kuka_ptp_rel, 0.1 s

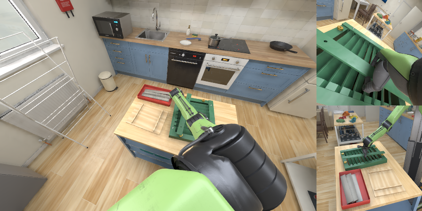R joints 21 31 58 -106 126, 390 -507 79, 1 1 -100, -81 -58 -1, 22, tips 17 21 106, 17 71 108, 6 46 63, -10 43 56. Torso joints 903. Base. Head -35 52. Camera 110 -45 802, 51 -35 -79, -57 -82 0

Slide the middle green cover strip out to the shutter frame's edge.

PTP_REL {A1 -0.18, A2 0.09, A3 0.14, A4 0.04, A5 -0.01}
GRIP(7.0)
SET_base({forward 0.0, left 0.0, turn_left 2.17})
